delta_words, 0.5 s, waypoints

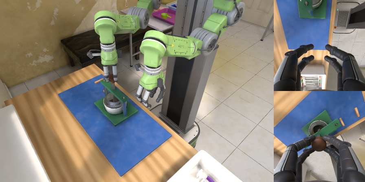R -117 546 690, 0 100 0, -10 0 99, 17, tips 19 -17 146, 18 16 146, -18 18 146, -18 -19 146. L 54 555 550, 0 100 0, 77 0 64, 30, tips 19 23 147, 18 -23 147, -18 -23 147, -18 23 146. Base. Camera 770, 0 68 74, 100 0 0

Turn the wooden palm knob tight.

R right 0 cw 63 close 15t499510496i500486495m500483494r500516495 L right 0t500500500i500500500m500500500r500500500 B500500500
